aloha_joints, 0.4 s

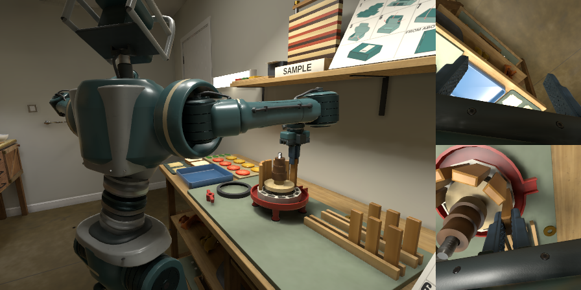R joints 94 45 -96 77 -87 87 -27, 548 -298 207, 0 0 -100, 85 -52 0, 11. L joints 145 84 -116 125 -69 110 -137, 302 359 353, 0 0 -100, 0 100 0, 110. Torso joints 489. Base. Camera -351 -561 461, 80 56 -20, 57 -82 -2
[2.534, 1.468, -2.026, 2.173, -1.196, 1.926, -2.389, 1.00, 1.642, 0.794, -1.682, 1.343, -1.512, 1.522, -0.479, 0.10, 0.489, 0.000, 0.000, 0.000]

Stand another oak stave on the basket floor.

[2.534, 1.468, -2.026, 2.173, -1.196, 1.926, -2.389, 1.00, 1.626, 0.794, -1.686, 1.343, -1.520, 1.504, -0.479, 0.00, 0.489, 0.000, 0.000, 0.000]
